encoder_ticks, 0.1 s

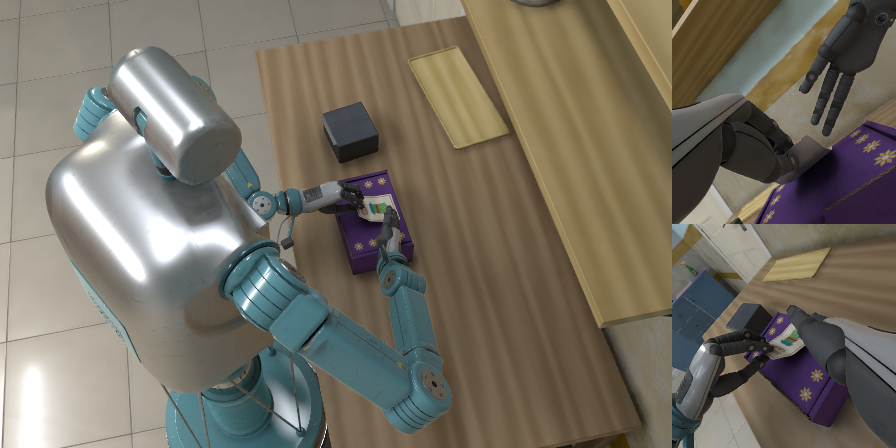R joints 31 55 -66 110 83 -16 55, 371 -83 153, -23 91 -34, 93 9 -36, 30, tips 56 104 74, 27 143 97, 5 154 101. L joints 53 24 -113 101 -54 -70 116, 425 -18 127, 65 -36 -67, -61 29 -74, 0, tips 16 -41 123, 20 -52 125, 5 -52 125. Torso joints 375. Base. Camera -193 -714 1543, 33 41 -85, 75 -66 -3
2395,2677,1292,3298,2997,1871,2673,30,56,104,74,27,143,97,5,154,101,2651,2319,757,3197,1435,1254,3371,0,16,-41,123,20,-52,125,5,-52,125,375,0,0,2048

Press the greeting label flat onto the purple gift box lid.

2398,2609,1305,3278,2856,1840,2799,29,56,104,74,27,143,97,5,154,102,2637,2317,753,3180,1418,1254,3385,0,17,-49,120,20,-43,121,5,-48,122,375,0,0,2048
